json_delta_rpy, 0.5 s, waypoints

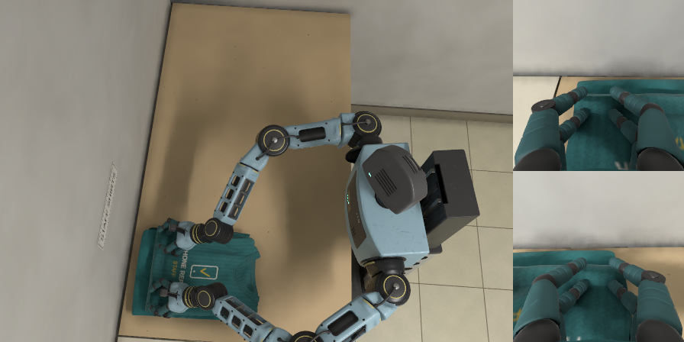R 693 4 78, 80 -11 -59, -14 -99 0, 29, tips 19 -23 131, 19 22 131, -19 23 130, -19 -24 131. L 718 188 78, 80 -11 -59, -13 -99 0, 29, tips 19 23 131, 19 -23 131, -19 -23 131, -19 23 131. Base. Camera 453 444 1651, -4 -38 -92, -100 6 1

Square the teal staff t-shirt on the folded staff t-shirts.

{"right": {"position": {"x": 13.6, "y": -1.9, "z": -0.2}, "rotation": {"roll": 0.0, "pitch": -0.1, "yaw": 0.0}, "grip": 0.27, "thumb": {"thumb_x": 0.0, "thumb_y": -0.2, "thumb_z": 0.0}, "index": {"index_x": 0.0, "index_y": 0.4, "index_z": 0.1}, "middle": {"middle_x": 0.0, "middle_y": 1.0, "middle_z": 0.2}, "ring": {"ring_x": 0.0, "ring_y": -0.2, "ring_z": 0.3}}, "left": {"position": {"x": 12.5, "y": -2.5, "z": -0.7}, "rotation": {"roll": 0.0, "pitch": -0.1, "yaw": 0.0}, "grip": 0.27, "thumb": {"thumb_x": 0.0, "thumb_y": 0.0, "thumb_z": 0.4}, "index": {"index_x": 0.0, "index_y": -0.4, "index_z": 0.1}, "middle": {"middle_x": 0.0, "middle_y": 0.2, "middle_z": -0.5}, "ring": {"ring_x": 0.0, "ring_y": 0.4, "ring_z": 0.1}}}
